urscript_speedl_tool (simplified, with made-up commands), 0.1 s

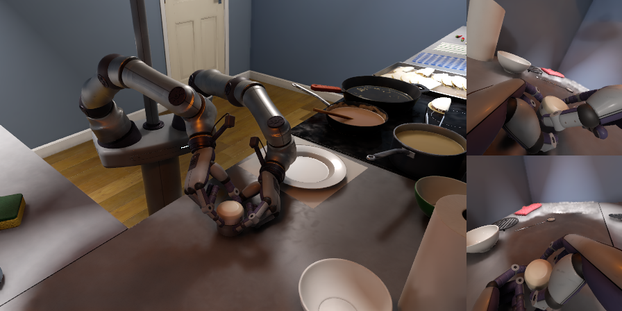R -15 516 611, 57 76 -31, -55 7 -83, 33, tips 16 12 137, 26 91 138, 5 32 79, -11 28 71. L 2 546 608, -78 46 -42, -42 12 90, 28, tips 16 -15 137, 26 -86 138, 5 -32 79, -11 -28 71. Camera 564, 0 52 85, 100 0 0

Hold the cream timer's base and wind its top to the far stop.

right: speedl(in_tool([0.003, 0.016, 0.002, 0.72, -0.16, -0.96]), a=5)
right: rq_move(165)
right: set_thumb([-0.003, 0.015, 0.001])
right: set_index([-0.008, -0.013, 0.000])
right: set_middle([0.000, 0.000, 0.000])
right: set_ring([0.000, 0.000, 0.000])
left: speedl(in_tool([0.000, 0.000, -0.001, 0.00, 0.00, 0.00]), a=5)
left: rq_move(225)
left: set_thumb([0.000, 0.000, 0.000])
left: set_index([0.000, 0.000, 0.000])
left: set_middle([0.000, 0.000, 0.000])
left: set_ring([0.000, 0.000, 0.000])
